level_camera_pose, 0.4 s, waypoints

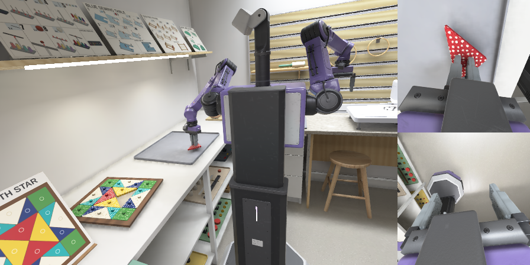R 749 242 1210, 0 100 0, 92 0 -40, 94. L -82 517 1330, 0 100 0, 78 0 -63, 12. Base. Camera 564, -3 32 95, 99 11 0
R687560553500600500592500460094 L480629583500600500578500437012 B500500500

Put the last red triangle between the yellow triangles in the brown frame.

R687560552500600500592500460094 L465622565500600500598500479000
